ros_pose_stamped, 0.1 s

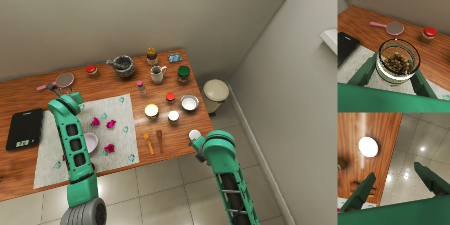R 295 -147 99, 0 1 -100, -75 -66 -1, 104. L 587 500 133, 56 51 -65, 51 -83 -22, 70. Base. Camera 256 -2 731, 36 -1 -93, -3 -100 0
right_pose: {position: {x: 0.2952, y: -0.1469, z: 0.0986}, orientation: {x: -0.912, y: 0.411, z: 0.001, w: 0.005}}
right_gripper: {position: 0.1040}
left_pose: {position: {x: 0.5868, y: 0.4997, z: 0.1327}, orientation: {x: -0.886, y: -0.200, z: -0.363, w: 0.209}}
left_gripper: {position: 0.0701}
base: {forward: 0.0000, left: 0.0000, turn_left: 0.000}

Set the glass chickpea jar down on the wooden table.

right_pose: {position: {x: 0.2956, y: -0.1464, z: 0.0985}, orientation: {x: -0.912, y: 0.411, z: 0.002, w: 0.005}}
left_pose: {position: {x: 0.6450, y: 0.5066, z: 0.1330}, orientation: {x: -0.852, y: -0.264, z: -0.399, w: 0.212}}
left_gripper: {position: 0.0607}
base: {forward: -0.0001, left: 0.0002, turn_left: 0.000}
